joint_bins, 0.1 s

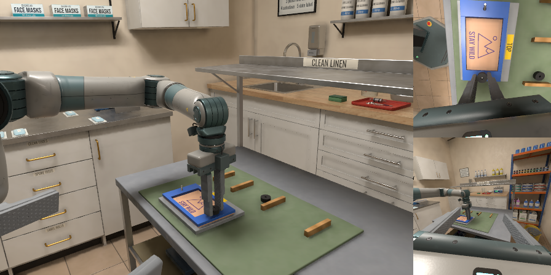R joints -5 41 42 142 -71 65 -8, 419 -285 310, 58 81 -7, 79 -58 -21, 128. L joints 83 41 -88 109 -96 88 -162, 570 196 53, 0 0 -100, 77 64 -1, 29. Torso joints 694. Base. Camera 514 -543 479, 6 95 -30, 100 -7 -4

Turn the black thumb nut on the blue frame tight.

128 128 128 128 128 128 128 255 127 128 130 128 127 129 163 82 128 128 128 128
